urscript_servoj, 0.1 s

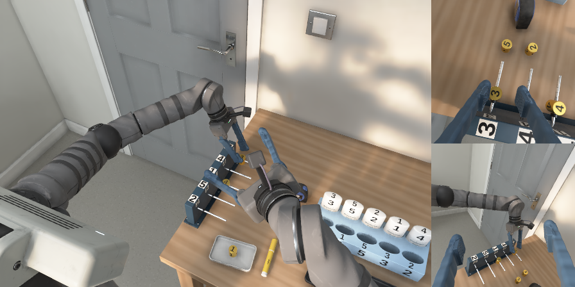R joints 69 38 -43 136 -128 70 -17, 433 38 1243, 38 87 -32, 89 -24 39, 124. L joints 60 36 -52 65 -129 95 -78, 682 253 874, 16 -41 -90, -93 -37 0, 40. Camera 70 -293 1822, 46 50 -74, 71 -70 -3
servoj([1.1995, 0.6624, -0.7574, 2.3677, -2.2388, 1.2247, -0.2972]) # right
rq_move(0) # right
servoj([1.0483, 0.6316, -0.9042, 1.1378, -2.2453, 1.6525, -1.3695]) # left
rq_move(173) # left

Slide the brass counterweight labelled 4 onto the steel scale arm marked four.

servoj([0.9481, 0.7476, -0.8708, 1.4695, -2.2753, 1.6738, -1.1799]) # left
